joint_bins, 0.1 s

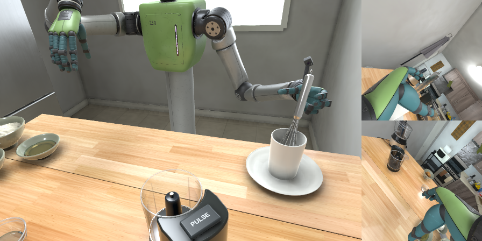R joints 95 21 -67 89 70 -87 40, 588 0 313, 0 0 -100, 90 43 0, 96, tips 15 -12 123, 21 106 124, 4 106 125, -13 107 122, -28 104 102. L joints -14 18 59 109 105 -40 26, 391 578 200, 84 -49 23, -48 -87 -9, 88, tips 15 5 125, 24 -98 125, 6 -98 126, -10 -40 65, -22 -39 58. Camera 1043 566 484, -75 -42 -51, -45 89 -7

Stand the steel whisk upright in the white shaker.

128 128 128 128 128 128 128 255 128 128 128 128 128 128 128 128 128 128 128 128 128 128 128 121 128 137 134 132 125 134 234 128 128 128 128 128 128 128 128 128 128 128 128 128 128 128
